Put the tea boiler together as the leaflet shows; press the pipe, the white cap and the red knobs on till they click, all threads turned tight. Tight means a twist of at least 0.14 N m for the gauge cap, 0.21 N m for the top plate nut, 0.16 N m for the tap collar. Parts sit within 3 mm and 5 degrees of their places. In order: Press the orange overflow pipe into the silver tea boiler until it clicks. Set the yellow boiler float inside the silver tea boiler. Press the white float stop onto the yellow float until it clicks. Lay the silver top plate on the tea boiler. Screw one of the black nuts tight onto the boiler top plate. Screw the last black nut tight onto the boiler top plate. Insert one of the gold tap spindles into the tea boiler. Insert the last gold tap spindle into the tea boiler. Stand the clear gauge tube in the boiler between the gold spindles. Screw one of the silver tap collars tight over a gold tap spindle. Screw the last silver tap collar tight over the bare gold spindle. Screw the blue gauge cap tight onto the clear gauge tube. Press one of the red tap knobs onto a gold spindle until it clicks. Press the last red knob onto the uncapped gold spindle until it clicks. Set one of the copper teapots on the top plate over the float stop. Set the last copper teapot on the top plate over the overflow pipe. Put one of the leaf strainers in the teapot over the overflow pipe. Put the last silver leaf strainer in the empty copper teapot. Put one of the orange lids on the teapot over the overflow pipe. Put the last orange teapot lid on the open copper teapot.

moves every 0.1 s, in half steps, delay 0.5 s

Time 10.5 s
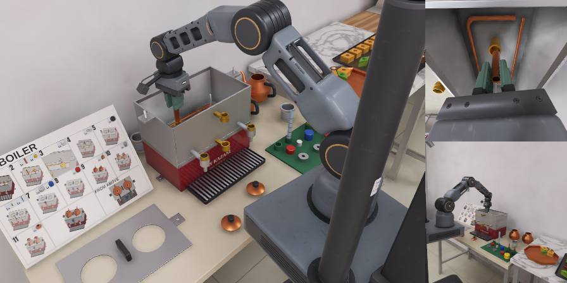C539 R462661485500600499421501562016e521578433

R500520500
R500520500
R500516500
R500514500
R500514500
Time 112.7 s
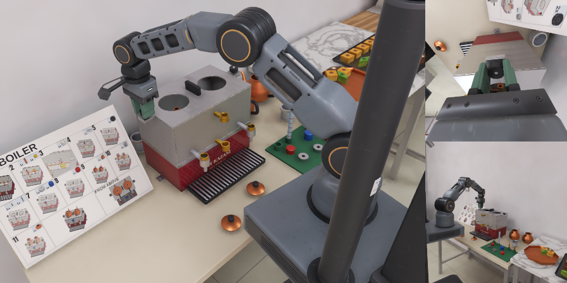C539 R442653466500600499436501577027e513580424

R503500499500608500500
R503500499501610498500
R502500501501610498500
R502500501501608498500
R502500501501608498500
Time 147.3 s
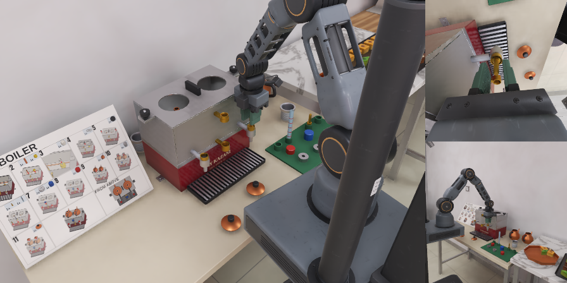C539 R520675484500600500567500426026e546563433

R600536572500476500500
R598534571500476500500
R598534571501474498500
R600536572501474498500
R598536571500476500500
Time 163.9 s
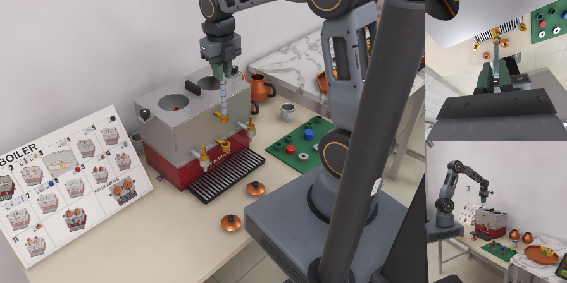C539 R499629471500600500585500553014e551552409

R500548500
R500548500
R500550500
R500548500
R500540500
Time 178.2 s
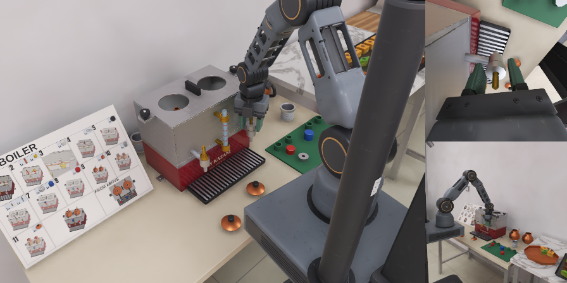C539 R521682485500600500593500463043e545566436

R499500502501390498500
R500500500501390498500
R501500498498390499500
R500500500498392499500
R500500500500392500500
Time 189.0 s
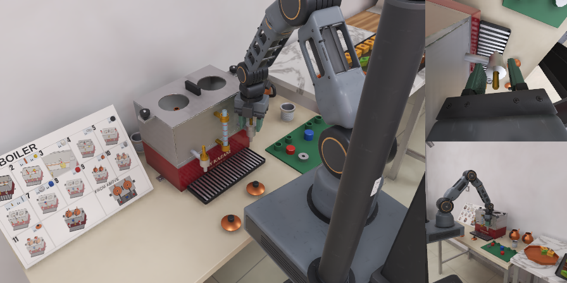C539 R521683485500600500593500463043e545566436

R500498500500384500500
R500498500501384498500
R500500500501382498500
R500500500498382499500
R500500500498384499500
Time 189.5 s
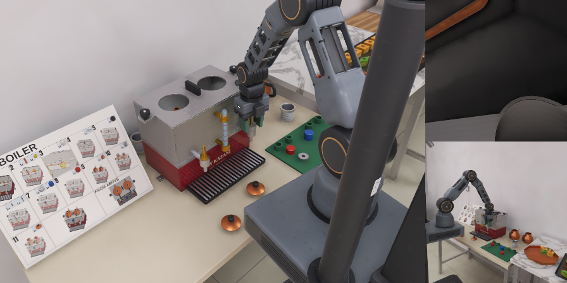C539 R521683485500600500580500560043e545566436

R500500500500384500500
R500500500500382500500
R500500500500390500500
R500500500500432500500
hold
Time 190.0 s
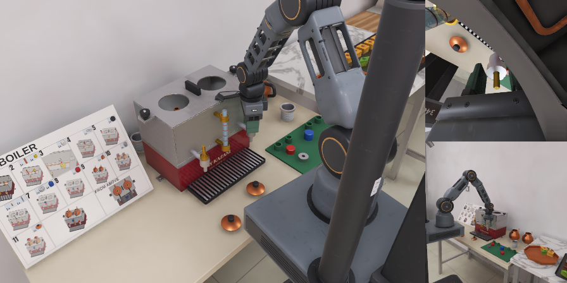C539 R521682484500600500481500598043e545566436

hold
hold
R502500501500500500460
R502500501500500500460
R500500500500500500460
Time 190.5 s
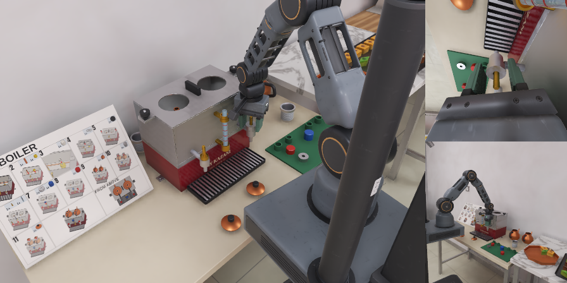C539 R521682484500600500409500541043e545566436

hold
R500500500500500500463
R500500500
R500500500500524500500
R500500500500566500500
R500500500500592500500
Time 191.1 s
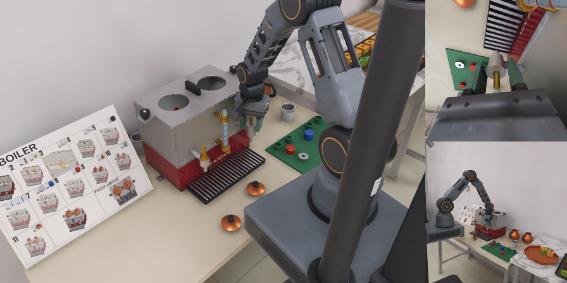C539 R521682485500600500408500540036e545566436

R500500500500600500500
R500500500500602500500
R500500500502604501500
R500500500502604501500
R500500500502602501500
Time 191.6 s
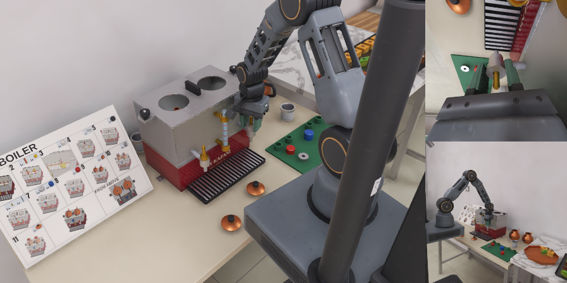C539 R521682485500600500420500560034e545566436

R500500500502602501500
R500500500502602501500
R500500500500602500500
R500500500500602500500
R500500500501602498500
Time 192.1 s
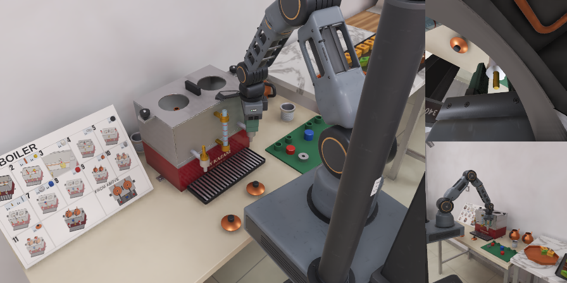C539 R521682485500600500505500600034e545566437

R500500500501602498500
R500500500501604498500
R500500500501602498500
R500500500501578498500
R500500500501538498500
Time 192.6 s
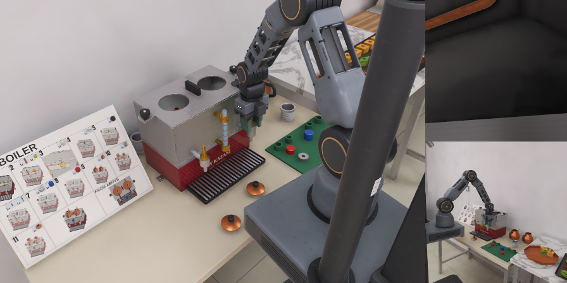C539 R521683485500600500585500552034e545566437

hold
hold
R500500500500500500510
R500500500500500500509
hold
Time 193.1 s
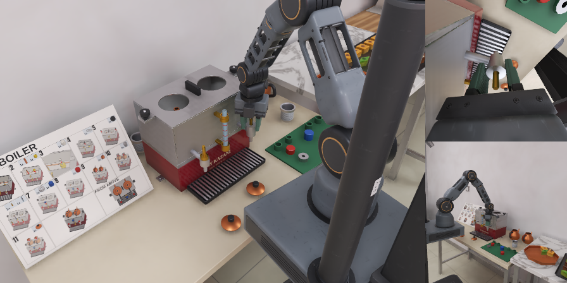C539 R521683485500600500594500465034e545566437

hold
hold
hold
R500500500500492500500
R500500500500450500500
R500500500500406500500
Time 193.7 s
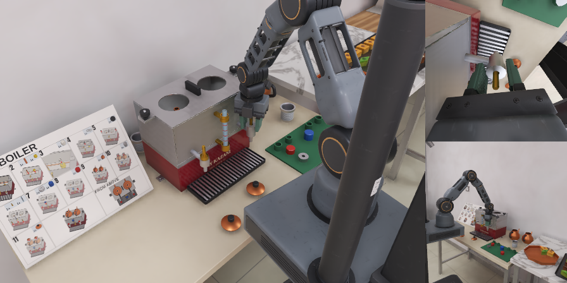C539 R521683485500600500592500461042e545566437

R500500500500386500500
R500500500500384500500
R500500500500384500500
R500500500498382499500
R500500500501382498500
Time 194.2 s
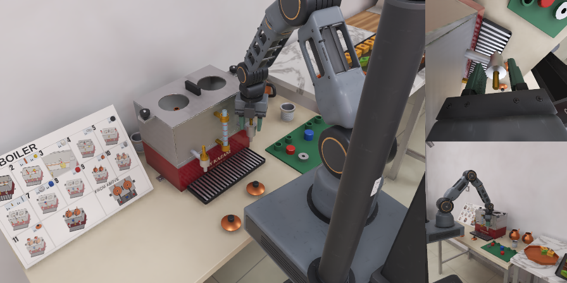C539 R521683485500600500599500487043e545566437

R500500500500384500500
R500500500500384500500
R502500501500382500500
R500500500500382500500
R500500500500384500500
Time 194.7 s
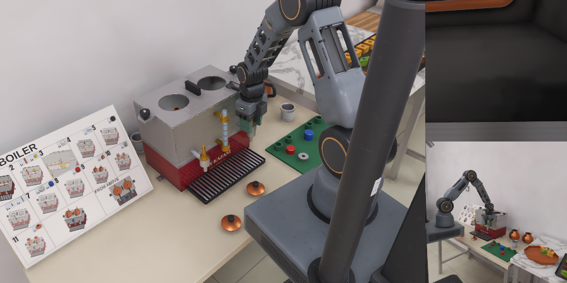C539 R521683485500600500556500583043e545567437

R500500500500384500500
R500500500500390500500
R500500500500432500500
hold
R500500500500498500500
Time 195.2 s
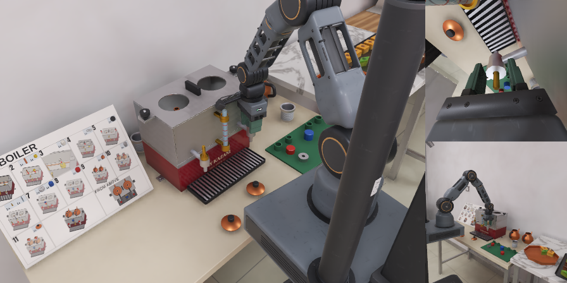C539 R521683485500600500450500587043e545566437

hold
R500498500500500500460
R500498500500500500460
R500500500500500500460
hold
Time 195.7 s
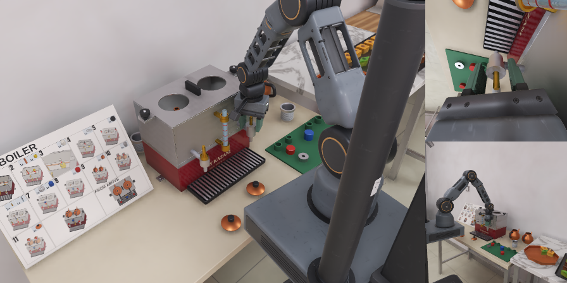C539 R521683485500600500408500540043e545566437

hold
R500500500500500500466
R500500500500508500500
R500500500500544500500
R500500500500582500500
R500500500500598500500
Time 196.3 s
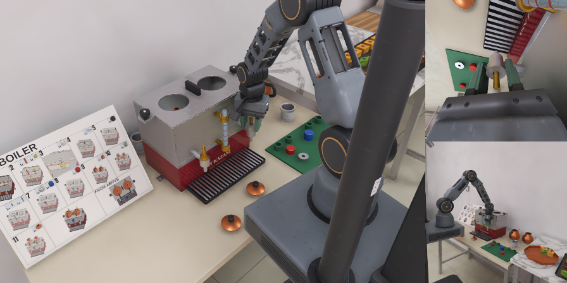C539 R521683485500600500408500540034e545566437

R500500500500602500500
R500500500500602500500
R500500500500602500500
R500500500500602500500
R500500500500602500500
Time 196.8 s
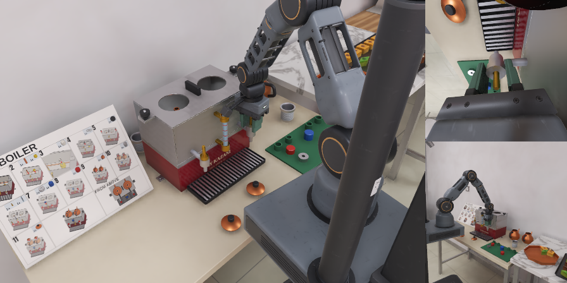C539 R521683485500600500433500574034e545566437

R500500500500602500500
R500500500500604500500
R500500500500604500500
R500500500500602500500
R500500500500602500500
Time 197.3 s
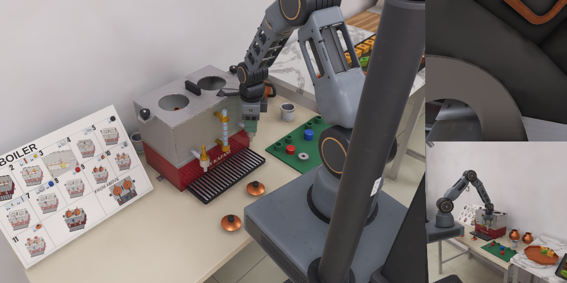C539 R521683485500600500523500597034e545566437

R500500500500602500500
R500500500500602500500
R500500500500596500500
R500500500500560500500
hold
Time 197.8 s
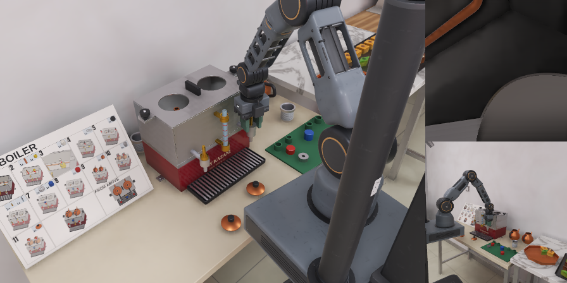C539 R521683485500600500594500535034e545567437

hold
hold
R500500500500500500510
R500500500500500500509
hold
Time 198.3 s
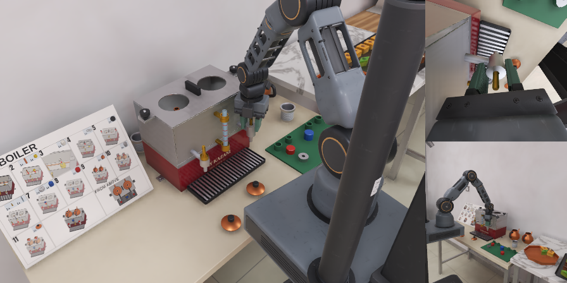C539 R521683485500600500592500461034e545567437

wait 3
R500500500500474500500
R500500500500426500500
R500500500500394500500
R500500500500384500500
R500500500500384500500
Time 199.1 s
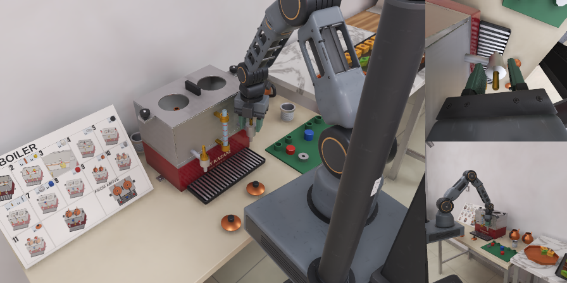C539 R521683485500600500592500461043e545567437

R500500500500384500500
R500500500501382498500
R500500500501382498500
R500498500500382500500
R500498500498384499500
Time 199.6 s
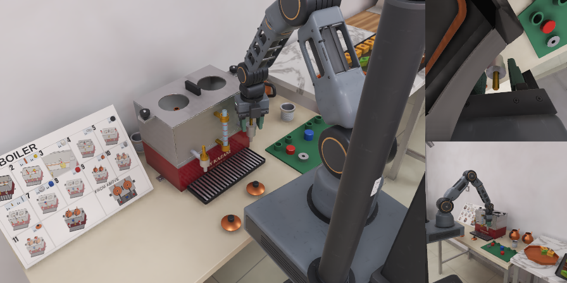C539 R521683485500600500595500530043e545567437

R500500500498384499500
R500502500500382500500
R500500500500382500500
R500500500500384500500
R500500500500410500500
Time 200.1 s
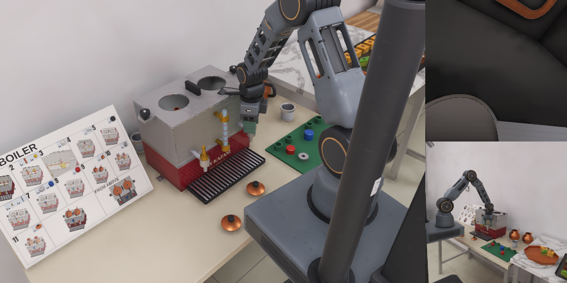C539 R521683485500600500514500599043e545566437

R502500501500456500500
hold
hold
hold
R500500500500502500460
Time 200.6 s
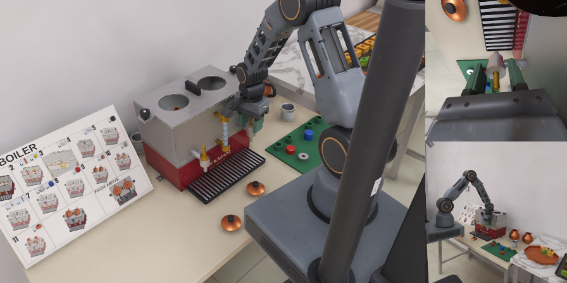C539 R521683485500600500418500557043e544567437

R500500500500500500460
R500500500500500500460
hold
R500500500500500500463
hold
R500500500500524500500
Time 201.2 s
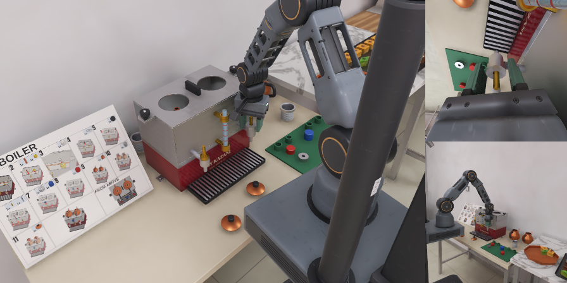C539 R521683485500600500408500540043e545567437

R500500500500568500500
R500500500500598500500
R498500499500606500500
R498500499500608500500
R498500499500608500500
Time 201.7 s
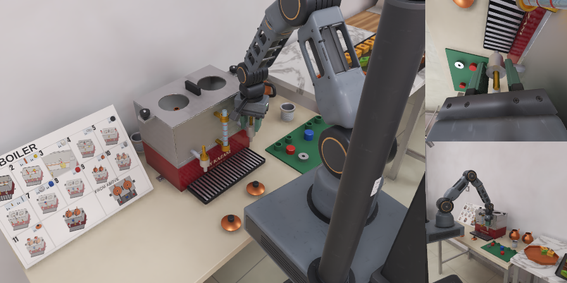C539 R521683485500600500408500540034e545567437

R500500500500608500500
R500500500502608501500
R499500502502608501500
R499500502500608500500
R499500502500608500500
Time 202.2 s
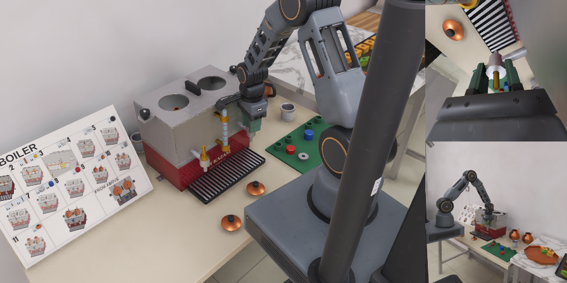C539 R521683485500600500470500595034e544567437

R499500502503608499500
R499500502503596499500
R499500502501574498500
R499500502500554500500
R499500502501540498500
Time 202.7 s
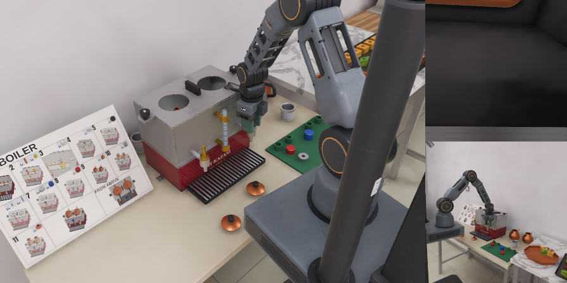C539 R521683484500600500566500575034e544567437

R499500502501526498500
hold
hold
R500500500500504500517
hold
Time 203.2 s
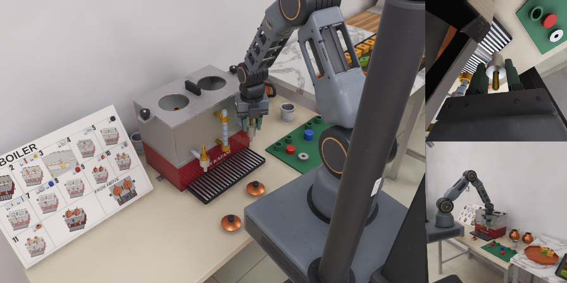C539 R521683484500600500600500506034e545567437

hold
hold
hold
hold
R500498500
R500486500
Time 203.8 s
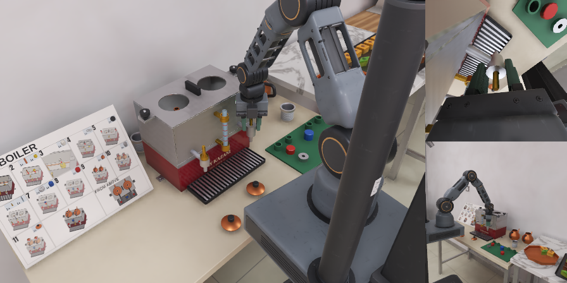C539 R521683485500600500600500495035e544567437

R500470500
R502446501
R509426500500498500500
R536426500500494500500
R565446500500488500500
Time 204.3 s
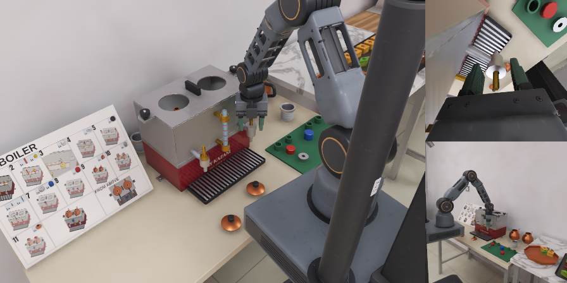C539 R521683485500600500600500494051e544567437

R586494499500486500500
R598538499498484499500
R599562500498482499500
R598568499500484500500
R593574499501486498500
